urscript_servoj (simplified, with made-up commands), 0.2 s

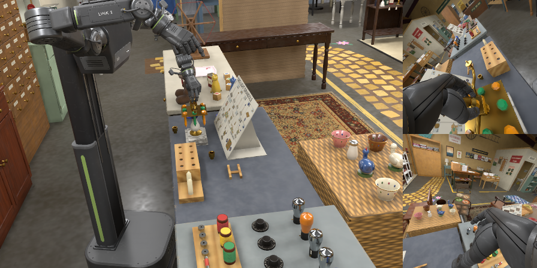R joints 3 113 9 111 100 -49 64, 502 -359 623, 21 44 -87, 90 -44 0, 53, tips 12 -5 104, 12 84 105, 5 37 62, -8 34 55, -18 33 50. L joints 61 72 -105 121 47 -24 14, 366 209 223, -1 1 -100, -60 80 1, 18, tips 13 -24 104, 20 -54 105, 4 -55 105, -8 -34 49, -18 -33 45. Torso joints 925. Base. Camera 762 -1557 961, -18 87 -46, 98 17 -7
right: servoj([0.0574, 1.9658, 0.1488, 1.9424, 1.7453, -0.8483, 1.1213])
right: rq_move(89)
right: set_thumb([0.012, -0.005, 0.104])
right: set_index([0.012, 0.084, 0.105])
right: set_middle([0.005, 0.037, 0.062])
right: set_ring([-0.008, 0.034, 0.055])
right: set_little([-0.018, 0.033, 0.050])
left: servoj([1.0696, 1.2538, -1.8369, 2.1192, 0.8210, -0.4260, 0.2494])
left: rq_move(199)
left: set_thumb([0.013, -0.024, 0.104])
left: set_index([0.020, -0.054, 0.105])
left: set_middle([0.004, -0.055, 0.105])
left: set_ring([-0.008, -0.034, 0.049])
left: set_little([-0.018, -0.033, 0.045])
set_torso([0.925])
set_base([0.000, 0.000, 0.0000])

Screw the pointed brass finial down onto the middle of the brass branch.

right: servoj([0.0610, 1.9642, 0.1478, 1.9420, 1.7474, -0.8514, 1.1192])
right: rq_move(88)
right: set_index([0.012, 0.083, 0.105])
right: set_middle([0.005, 0.037, 0.061])
right: set_little([-0.018, 0.033, 0.049])
left: servoj([1.3071, 1.1887, -2.0512, 1.9957, 1.6439, -0.4085, -0.7735])
left: rq_move(246)
left: set_thumb([0.015, -0.048, 0.094])
left: set_index([0.018, -0.043, 0.101])
left: set_middle([0.005, -0.041, 0.099])
left: set_ring([-0.008, -0.035, 0.048])
left: set_little([-0.018, -0.034, 0.044])
set_base([0.000, 0.000, 0.0006])
